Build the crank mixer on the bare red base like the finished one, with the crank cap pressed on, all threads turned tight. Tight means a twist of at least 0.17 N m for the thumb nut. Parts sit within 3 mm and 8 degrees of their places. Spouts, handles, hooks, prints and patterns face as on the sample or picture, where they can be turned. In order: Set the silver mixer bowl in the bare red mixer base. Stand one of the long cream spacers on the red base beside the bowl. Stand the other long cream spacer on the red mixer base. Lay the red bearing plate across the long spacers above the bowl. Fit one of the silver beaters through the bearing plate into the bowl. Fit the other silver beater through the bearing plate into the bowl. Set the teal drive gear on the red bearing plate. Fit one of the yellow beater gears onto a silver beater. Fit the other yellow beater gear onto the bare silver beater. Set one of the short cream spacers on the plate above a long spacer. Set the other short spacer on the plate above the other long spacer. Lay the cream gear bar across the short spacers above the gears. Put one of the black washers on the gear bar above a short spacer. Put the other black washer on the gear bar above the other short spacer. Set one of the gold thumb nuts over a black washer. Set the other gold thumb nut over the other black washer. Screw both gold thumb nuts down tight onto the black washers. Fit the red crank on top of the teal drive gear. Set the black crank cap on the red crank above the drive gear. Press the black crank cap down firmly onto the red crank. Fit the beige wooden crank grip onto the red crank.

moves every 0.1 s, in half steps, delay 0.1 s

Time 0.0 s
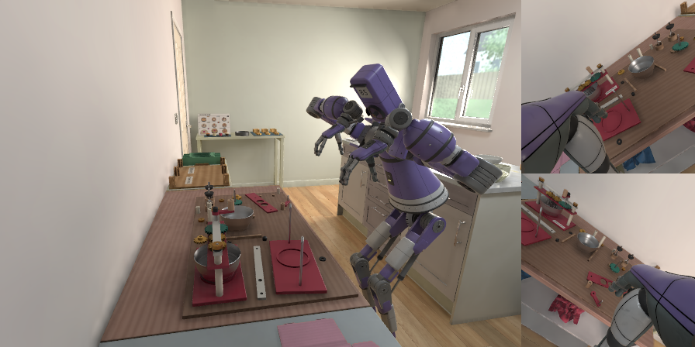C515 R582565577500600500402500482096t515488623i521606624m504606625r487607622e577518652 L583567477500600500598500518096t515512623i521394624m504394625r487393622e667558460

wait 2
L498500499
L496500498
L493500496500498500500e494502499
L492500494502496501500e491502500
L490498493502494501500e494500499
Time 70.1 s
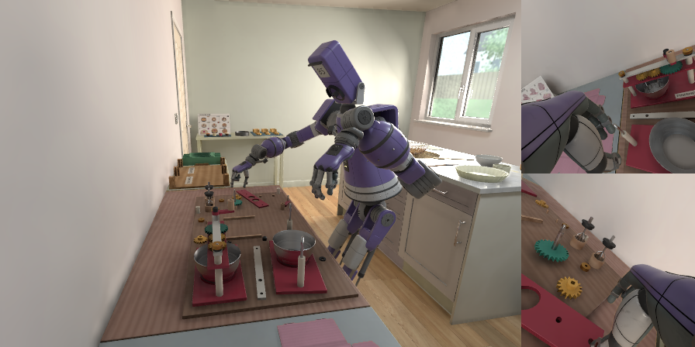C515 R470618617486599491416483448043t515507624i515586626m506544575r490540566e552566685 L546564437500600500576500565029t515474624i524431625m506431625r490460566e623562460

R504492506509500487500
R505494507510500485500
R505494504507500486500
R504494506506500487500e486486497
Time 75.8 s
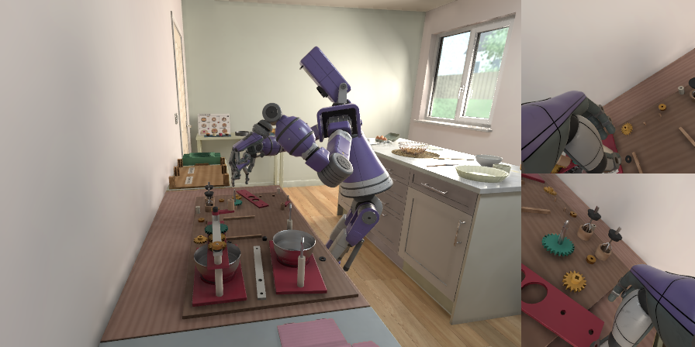C515 R472616619500600499415500447044t515506624i515587626m506544575r490540566e550573679 L485564500500600500597500524029t515474624i524431625m506431625r490460566e565562487

L497526525502520492500e488512510
L494536535502528487500e486516511
L494544544503536486500e480516513
L494546553503542484500e477518515
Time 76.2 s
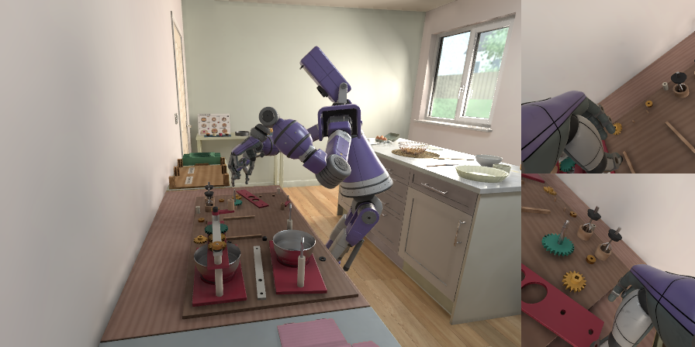C515 R472617619500600499415500447044t515506624i515587626m506544575r490540566e550573679 L485571506508600500599492509029t515474624i524431625m506431625r490460566e562564489

L493548564505548485500e472520520
L494552575505556485500e468520524
L495552582507562486500e464520527
L496550589509568487500e461518530
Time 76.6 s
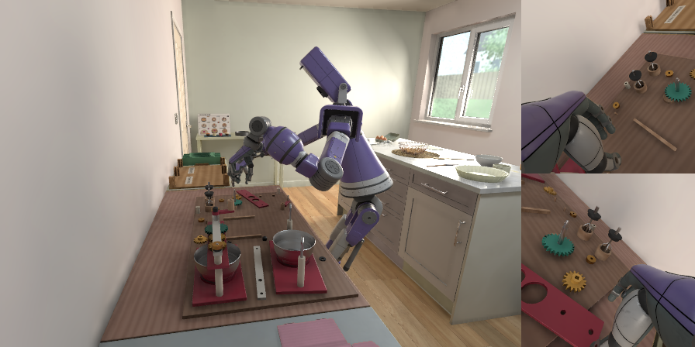C515 R472616619500600500415500447044t515506624i515587626m506544575r490540566e550573679 L484581519519598498594481472029t515474624i524431625m506431625r490460566e556568493

L498546599510572489500
L499542606511578492500
L503536608512580495500e448508537
L506532610513582497500e447504539
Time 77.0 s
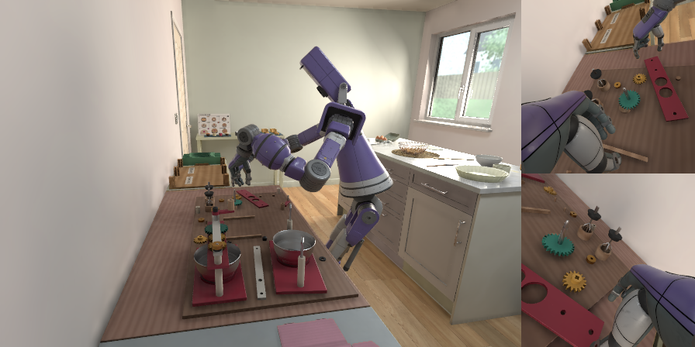C515 R472616619500600500415500447044t515506624i515587626m506544575r490540566e550573679 L483589537524597493571478433029t515474624i524431625m506431625r490460566e548570498

L509526609513584500500e447498541
L511520604515582501500e446492542
L515516601514582503500e445486544
L515512592513578504500e448480541
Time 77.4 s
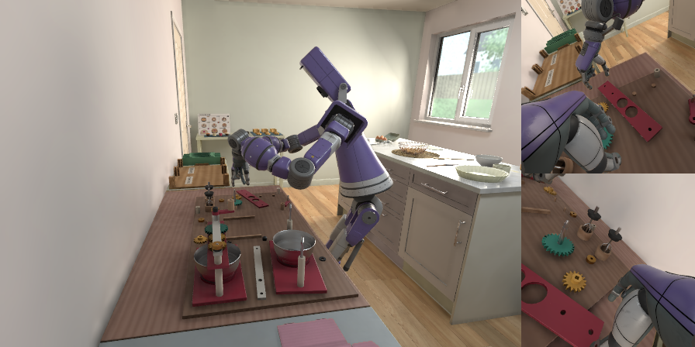C515 R472616619500600499415500447044t515506624i515587626m506544575r490540566e550573679 L485595561518598488514486402029t515474624i524431625m506431625r490460566e534569509

L516508586515576505500e449474544
L515506574515570505500e453472541
L514504567513566504500e456468539
L514504558512562503500e457466537
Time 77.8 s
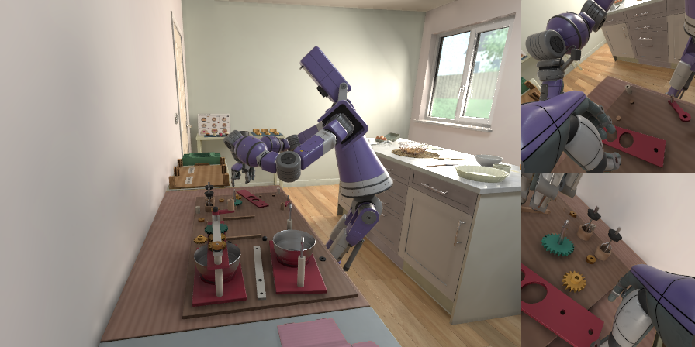C515 R472616619500600499415500447044t515506624i515587626m506544575r490540566e550573679 L488597579509599491462494408029t515474624i524431625m506431625r490460566e524564518

L510502547512556503500e464462533
L509500540512550503500e469462532
L506498529509544504500e473462527
L504500524507538504500e477466524
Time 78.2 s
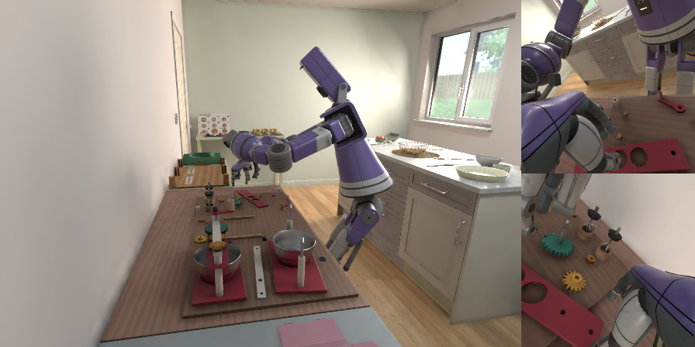C515 R472616619500600499415500447044t515506624i515587626m506544575r490540566e550573679 L489597587504600495433499426029t515474624i524431625m506431625r490460566e519558523

L502500519505532503500e480470522
L500498513505526503500e484472519
L500498509504522502500e488476514
L499498506502516501500e492484512
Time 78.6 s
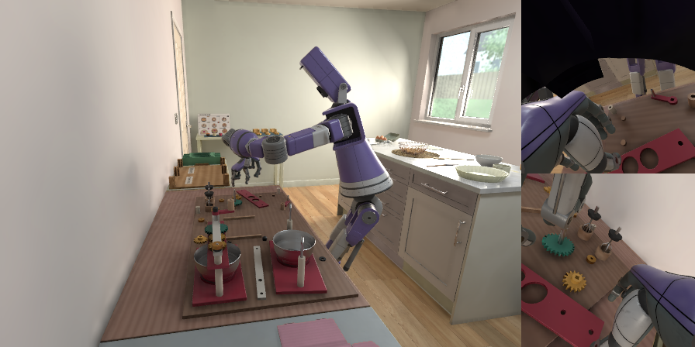C515 R472616619500600499415500447044t515506624i515587626m506544575r490540566e550573679 L490597592501600499417500444029t515474624i524431625m506431625r490460566e515551527

L500500504502510501500
hold
L500500500500502500500
hold
